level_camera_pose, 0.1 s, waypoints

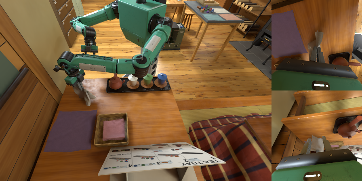R -326 573 756, -2 82 -57, 99 9 8, 41. L -335 589 517, 1 100 0, 31 -1 95, 3. Base. Camera 725, 2 76 65, 100 -2 0
R419643439498582443599509508041 L416647379501600500531499595003 B500500500

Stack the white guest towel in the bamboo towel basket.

R418643439497582443599509508041 L418646373501600500544499590005 B500500499
